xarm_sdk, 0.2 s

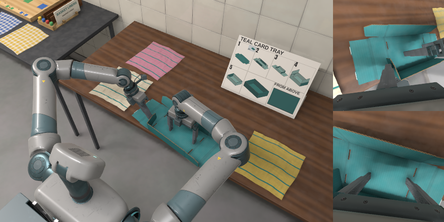R 619 -11 15, 1 0 -100, -1 -100 0, 128. L 603 176 48, 10 -42 -90, -19 -90 40, 0. Base. Camera -120 -497 1257, 51 39 -77, 58 -81 -4
right.set_servo_cartesian([619.4, -11.2, 14.8, 180.0, -0.4, -0.6])
right.set_gripper_position(848)
left.set_servo_cartesian([602.8, 176.4, 47.9, 156.0, -9.8, -7.5])
left.set_gripper_position(0)
base.move(0.0, 0.0, 0.0)

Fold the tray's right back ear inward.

right.set_servo_cartesian([617.5, -11.7, 5.0, 179.5, -0.1, -0.1])
right.set_gripper_position(850)
left.set_servo_cartesian([601.9, 147.1, 47.8, 156.0, -10.0, -7.4])
left.set_gripper_position(3)
base.move(-0.1, 0.0, 0.0)
